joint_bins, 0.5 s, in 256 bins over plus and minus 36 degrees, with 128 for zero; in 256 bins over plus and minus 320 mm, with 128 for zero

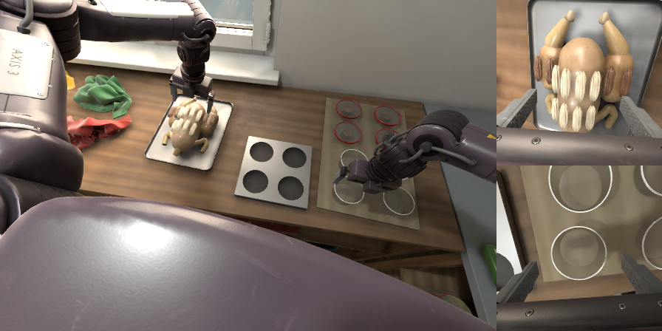R joints 84 50 -104 109 -69 -16 143, 452 -197 105, 14 1 -99, 7 -100 0, 110. L joints 100 40 -126 72 -74 4 128, 553 385 135, -3 26 -97, 11 -96 -26, 110. Torso joints 774. Base. Camera 117 22 685, 44 16 -89, 34 -94 0

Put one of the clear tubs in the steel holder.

132 128 125 130 128 130 130 255 131 128 126 130 127 130 129 255 121 128 128 128
